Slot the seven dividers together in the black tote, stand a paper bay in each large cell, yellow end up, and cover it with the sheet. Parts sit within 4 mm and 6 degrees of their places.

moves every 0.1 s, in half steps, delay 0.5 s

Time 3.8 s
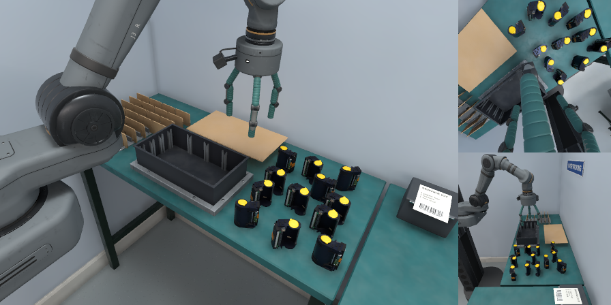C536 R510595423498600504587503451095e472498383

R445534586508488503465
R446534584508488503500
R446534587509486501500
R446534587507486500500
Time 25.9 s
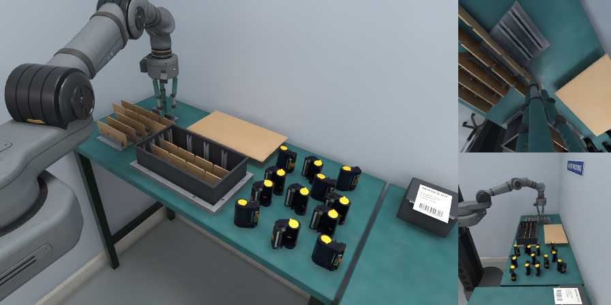C536 R447627490500600500558500581028e437539435

hold
R500512500
R501524503
R501528503
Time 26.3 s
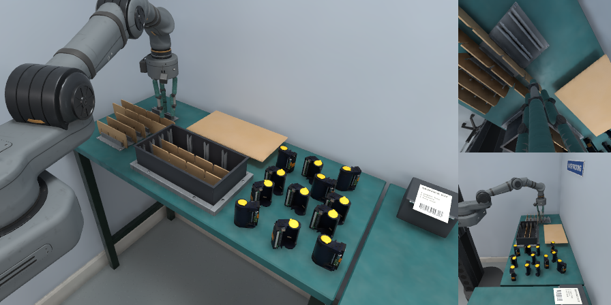C536 R447627491501600500558500581028e437538435

R500524500
R498514499502500501500
hold
hold
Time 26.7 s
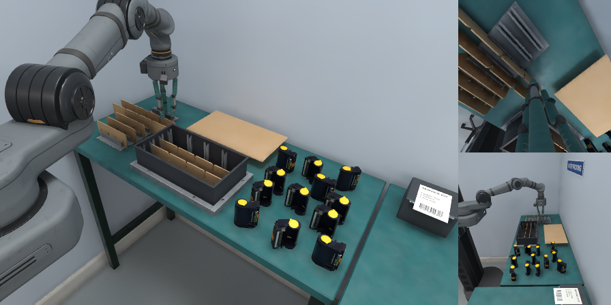C536 R447630491500600500558500581028e437540435

R502500501500500500472
hold
hold
hold
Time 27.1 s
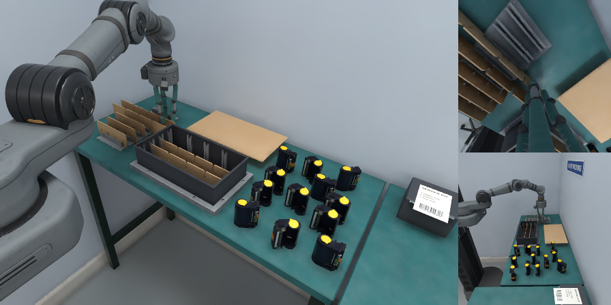C536 R447633491500600501558499581028e437541435

hold
hold
hold
hold
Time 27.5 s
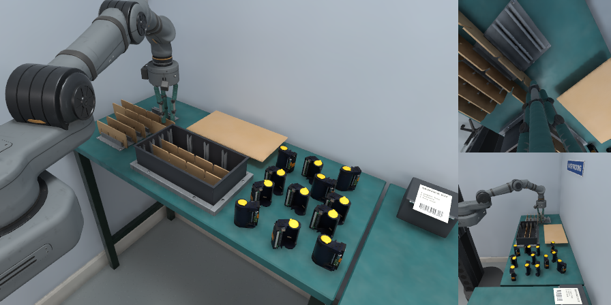C536 R447633491500600501558499581010e437542435

hold
hold
R500478500
R501454498
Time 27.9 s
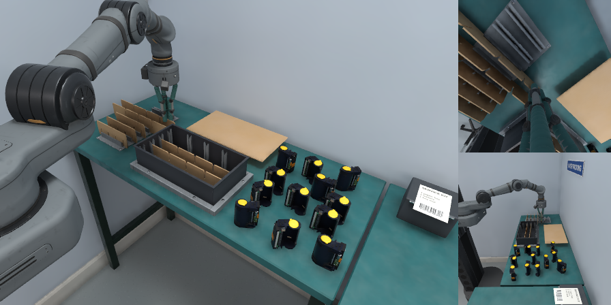C536 R447633491500600501558499581008e437542435

R509432490
R521422476
R540430455
R556448439
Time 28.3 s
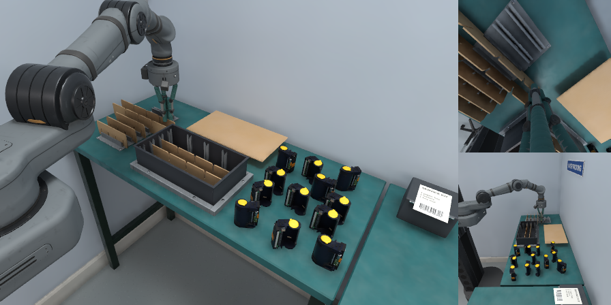C536 R447631491500600501558499581007e437540435

R566466427
R569476423
R569484423
R570488424
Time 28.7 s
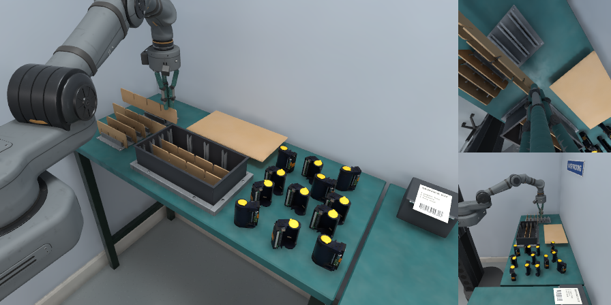C536 R452616486501600501558499582007e440527429

R571492423
R571494423
R570494422
R570496422
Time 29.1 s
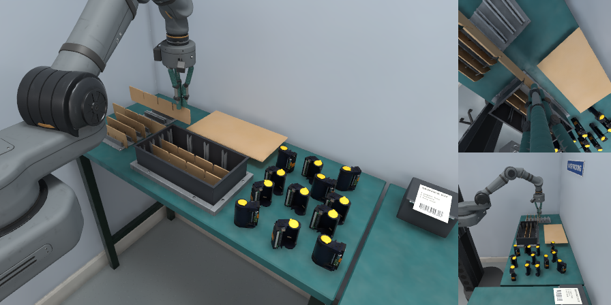C536 R467610470500600501558499582007e450514417

R571498423
R571498423
R568500428
R561502435
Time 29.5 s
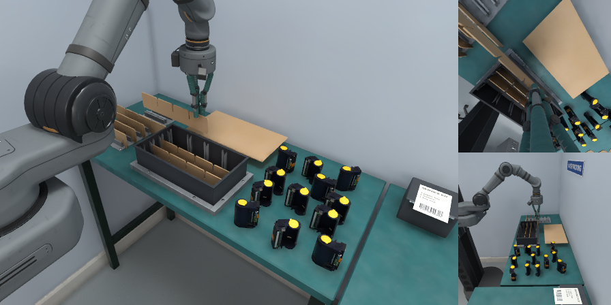C536 R484609451500600501558499582007e460507406

R544506453
R528508469
R512506486
R502502497
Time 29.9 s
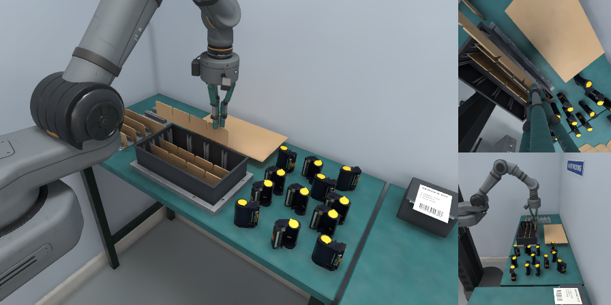C536 R497609436500600501558499582007e469504395

hold
hold
hold
hold
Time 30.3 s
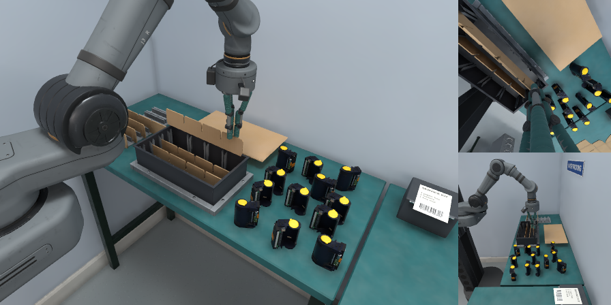C536 R504610429500600501558500582007e474504391

hold
R501514498
R503528499502500501500
R503534499
R501530498
R498526499
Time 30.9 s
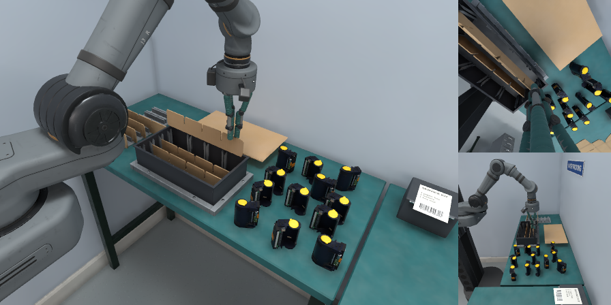C536 R504610429500600500558500582007e473504391

R500522500
R500514500
hold
hold
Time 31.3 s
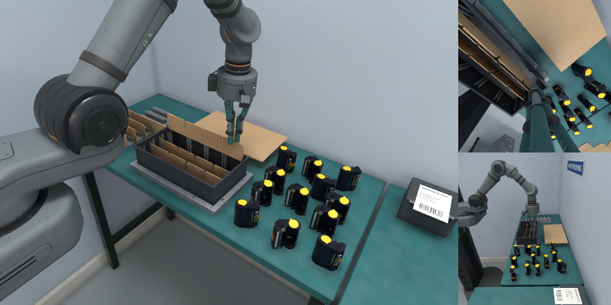C536 R504616428499600501558500582007e476506393

hold
hold
R500516500
R500534500
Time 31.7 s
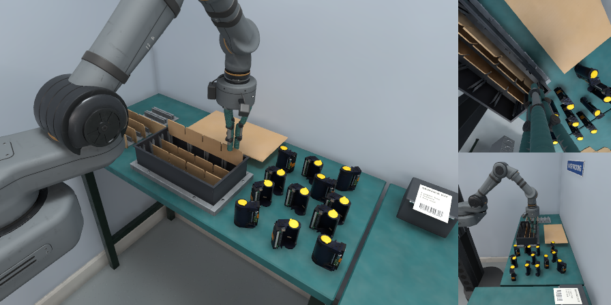C536 R504620429500600501558499582007e476508394

R500550500
R500554500
R500546500
R500532500
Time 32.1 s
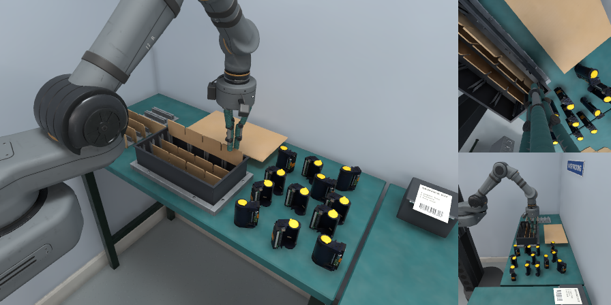C536 R504620429500600501558499582007e477508394

R500516500
hold
hold
R500502500500500500510
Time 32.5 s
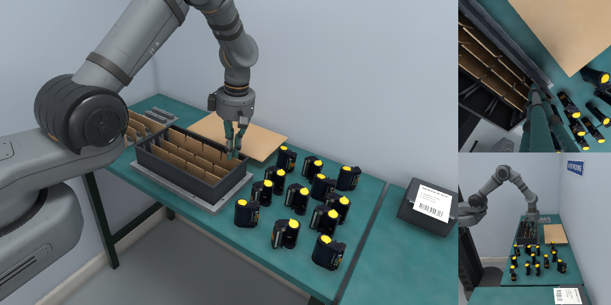C536 R504631429499600501558500582007e480514398

R500502500500500500507
hold
hold
R500488500
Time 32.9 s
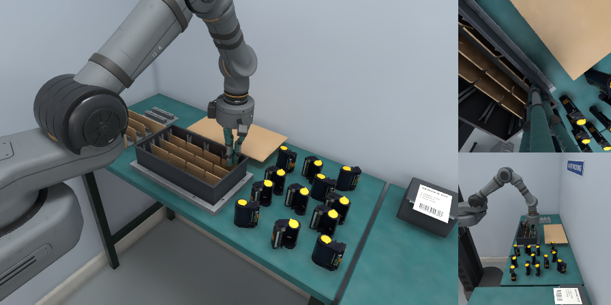C536 R504633429500600501558499582007e480515398

R500468500
R496448502500502500500
R489436509500504500500
R472444524500510500514
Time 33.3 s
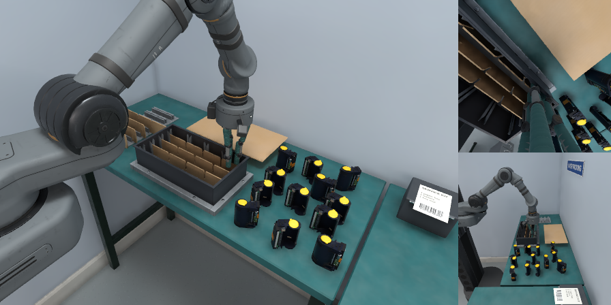C536 R504634429500600501558499582014e480516398

R450472541500518500500
R433494553499526502500
R424504562497530501500
R420504564498530499500
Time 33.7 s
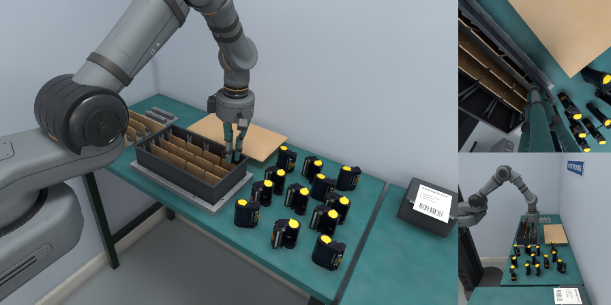C536 R504625429500600501559499581014e477509395

R419504563500530500500
R421504563502530501500
R421506563502530501500
R420506564500530500500
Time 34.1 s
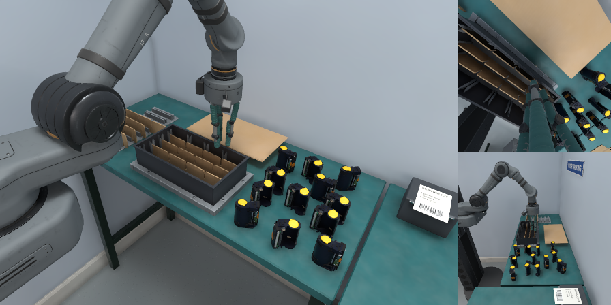C536 R492620438500600501570499571028e467508402

R420504564500530500500
R420504564500530500500
R421504563500530500500
R420504564502530501500
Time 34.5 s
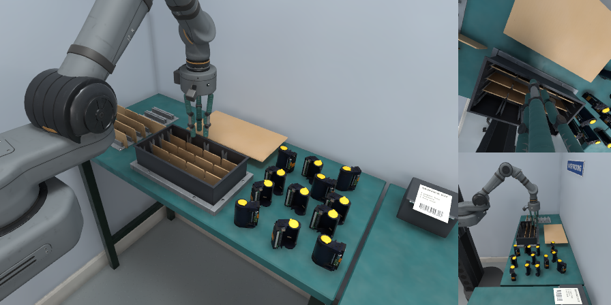C536 R475621452500600501585499553028e456510412

R420504564502530501500
R421504563500530500500
R421504563501530498500
R423506561503530499500
